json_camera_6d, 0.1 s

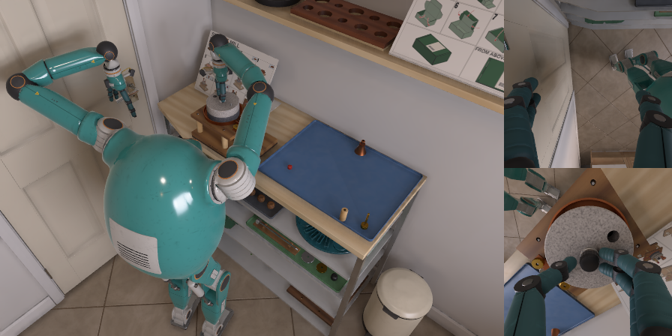R -124 -301 1635, 0 69 73, -18 -72 68, 29, tips 0 -24 146, 12 23 147, -12 23 146. L -509 -249 1556, 1 69 72, 70 52 -50, 126, tips 0 75 145, 12 -74 147, -12 -74 147. Base. Camera 1198, 0 -69 -73
{"right": {"position": [-0.124, -0.301, 1.635], "rotation": [-0.984, 0.128, -0.124, -0.178, -0.715, 0.676], "gripper": 0.029, "thumb": [0.000, -0.024, 0.146], "index": [0.012, 0.023, 0.147], "middle": [-0.012, 0.023, 0.146]}, "left": {"position": [-0.509, -0.249, 1.556], "rotation": [0.719, -0.507, 0.475, 0.695, 0.518, -0.499], "gripper": 0.126, "thumb": [0.000, 0.075, 0.145], "index": [0.012, -0.074, 0.147], "middle": [-0.012, -0.074, 0.147]}, "base": [0.000, 0.000, 0.000]}

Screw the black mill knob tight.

{"right": {"position": [-0.124, -0.301, 1.635], "rotation": [-0.984, 0.126, -0.123, -0.176, -0.716, 0.676], "gripper": 0.021, "thumb": [0.000, -0.019, 0.146], "index": [0.012, 0.018, 0.147], "middle": [-0.012, 0.018, 0.146]}, "left": {"position": [-0.509, -0.249, 1.556], "rotation": [0.719, -0.507, 0.475, 0.695, 0.518, -0.499], "gripper": 0.126, "thumb": [0.000, 0.075, 0.145], "index": [0.012, -0.074, 0.147], "middle": [-0.012, -0.074, 0.147]}, "base": [0.000, 0.000, 0.000]}
